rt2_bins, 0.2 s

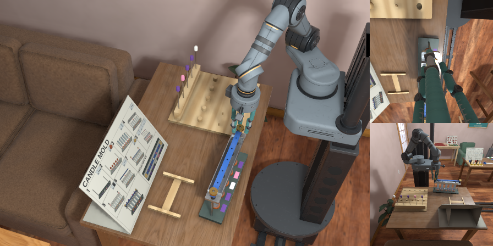R 308 195 195, 1 1 -100, -77 -64 -1, 39. Base. Camera 241 1234 1498, 16 -60 -78, -97 -25 -1

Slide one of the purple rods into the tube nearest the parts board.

0 132 125 149 128 128 128 195 128 128 128
